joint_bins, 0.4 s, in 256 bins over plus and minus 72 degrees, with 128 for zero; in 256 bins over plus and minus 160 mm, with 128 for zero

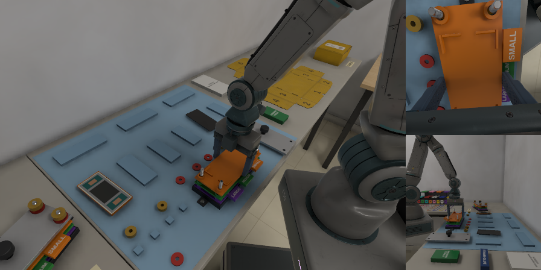R joints 0 12 -26 144 12 26 88, 327 -120 63, 0 0 -100, -82 57 0, 87. Torso joints 470. Base. Camera 412 360 543, 0 -77 -63, -99 -7 9

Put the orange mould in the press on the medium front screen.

129 130 129 128 130 126 126 176 128 128 128 128
